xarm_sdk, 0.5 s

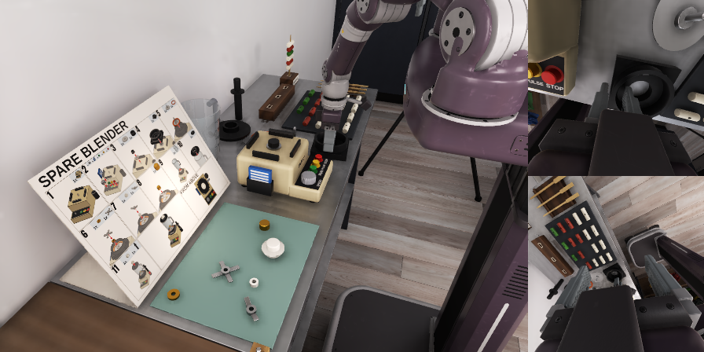R 208 -475 370, 0 -1 -100, -97 25 0, 94. L 325 -190 46, 0 1 -100, 11 -99 -1, 27. Base. Camera 156 784 632, 29 -76 -58, -93 -35 -1
right.set_servo_cartesian([208.3, -475.5, 369.8, -179.7, -0.3, -104.4])
right.set_gripper_position(850)
left.set_servo_cartesian([325.3, -190.1, 46.0, -179.5, 0.1, 6.2])
left.set_gripper_position(243)
base.move(0.0, 0.0, 0.0)

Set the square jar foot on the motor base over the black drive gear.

right.set_servo_cartesian([208.2, -475.6, 369.7, -179.7, -0.3, -104.4])
left.set_servo_cartesian([325.0, -189.6, 35.5, -179.6, 0.0, 6.1])
base.move(0.0, 0.1, 0.0)
